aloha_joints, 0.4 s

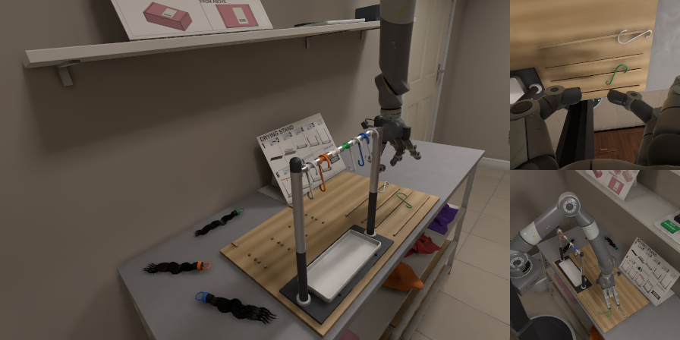R joints 26 51 -28 112 35 33 28, 370 -377 168, -3 -2 -100, -50 -87 3, 37, tips 0 -32 158, 30 122 159, 0 29 160, -30 119 162. Torso joints 989. Base. Camera 314 541 588, 49 -76 -42, -86 -49 -12
[0.450, 0.884, -0.486, 1.953, 0.604, 0.576, 0.483, 0.24, 0.000, -0.032, 0.158, 0.030, 0.122, 0.159, 0.000, 0.029, 0.160, -0.030, 0.119, 0.162, 0.989, 0.000, 0.000, 0.000]

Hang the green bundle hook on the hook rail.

[0.650, 1.074, -0.403, 1.822, 0.743, 0.480, 0.447, 0.24, 0.000, -0.031, 0.158, 0.030, 0.125, 0.157, 0.000, 0.028, 0.160, -0.030, 0.124, 0.157, 0.989, 0.000, 0.000, 0.000]
